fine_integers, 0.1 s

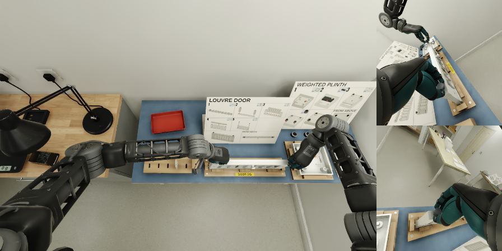R 481 -409 979, 1 1 -100, -94 33 -1, 15, tips 15 30 124, 24 61 125, 7 60 125, -10 43 57. L 389 -74 973, -1 0 -100, -29 96 0, 16, tips 14 -31 124, 24 -61 126, 6 -62 125, -10 -42 59. Base. Head 16 67. Camera 216 16 1732, 38 10 -92, 27 -96 0
48103,-40946,97895,-18166,25516,8,1504,1493,3021,12425,2378,6096,12530,661,5954,12522,-1005,4283,5691,38900,-7419,97314,4539,-31009,52,1568,1361,-3073,12434,2380,-6104,12576,616,-6178,12511,-1049,-4179,5852,0,0,0,2717,11700

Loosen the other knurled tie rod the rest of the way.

48111,-40953,97905,-18168,25517,-1,0,1493,4121,12125,2278,5696,12430,661,5454,12322,-1007,4209,5792,38840,-7526,97314,8173,-30337,-87,58,1761,-4273,12134,2280,-5604,12376,615,-5748,12381,-1049,-4179,5752,-4,16,-1,2722,11699
